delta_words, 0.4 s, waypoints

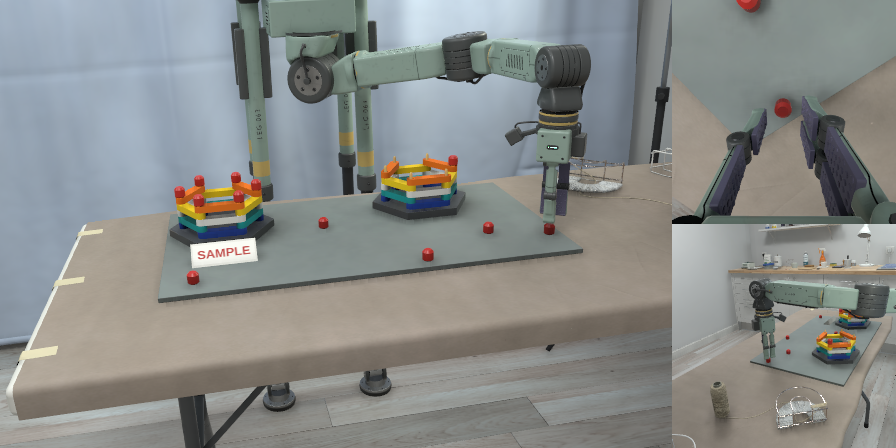R 361 414 1121, 0 100 0, 43 0 90, 34. Base. Camera 470, -2 36 93, 100 4 0

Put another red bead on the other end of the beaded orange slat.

R left 1 down 15 near 1 tipaway 0 B500500500
